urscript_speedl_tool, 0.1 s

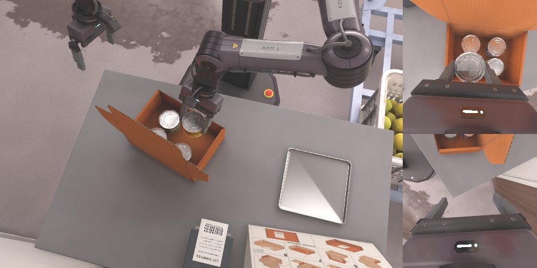R -300 839 566, -11 98 -18, -53 -21 -82, 110. L -42 980 415, -24 90 -37, -84 0 55, 64. Base. Camera 1119, -2 93 36, 100 2 0

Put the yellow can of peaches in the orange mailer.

speedl(in_tool([0.000, 0.000, 0.000, 0.00, 0.00, 0.00]), a=5) # right
rq_move(0) # right
speedl(in_tool([-0.066, 0.001, 0.135, 0.00, 0.00, 0.00]), a=5) # left
rq_move(129) # left
set_base([0.000, 0.000, 0.00])
